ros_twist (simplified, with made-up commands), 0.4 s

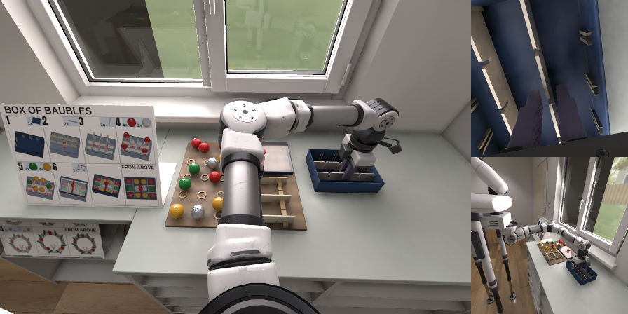R 776 -198 40, 0 0 -100, -97 -24 0, 16. Base. Head 16 45. Camera 248 22 561, 68 20 -71, 28 -96 0

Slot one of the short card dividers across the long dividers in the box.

twist: {linear: {x: -0.071, y: 0.067, z: 0.127}, angular: {x: 0.00, y: 0.00, z: 0.00}}
gripper: {position: 0.028}
cmd_vel: {linear: {x: 0.000, y: 0.000}, angular: {z: 0.000}}
head: {pan: 0.00, tilt: 0.00}
